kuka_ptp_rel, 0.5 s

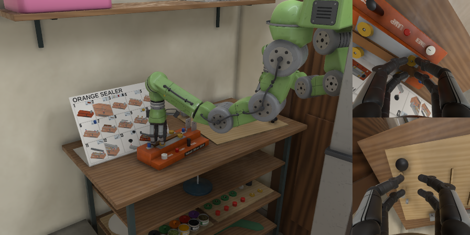R joints 25 -26 82 60 112 157 22, 421 -359 135, 0 0 -100, 43 90 0, 28, tips 18 -22 146, 18 22 146, -18 22 147, -18 -22 147. L joints 11 14 35 63 120 149 51, 557 292 89, -1 -1 -100, -55 84 0, 13, tips 18 14 146, 18 -14 147, -18 -14 147, -18 14 147. Torso joints 715. Base. Camera -373 1157 716, 64 -67 -38, -73 -69 -1

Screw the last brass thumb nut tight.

L: PTP_REL {A1 -1.74, A2 -5.09, A3 10.68, A4 -7.94, A5 3.85, A6 -5.06, A7 -57.74}
L: GRIP(11.3)
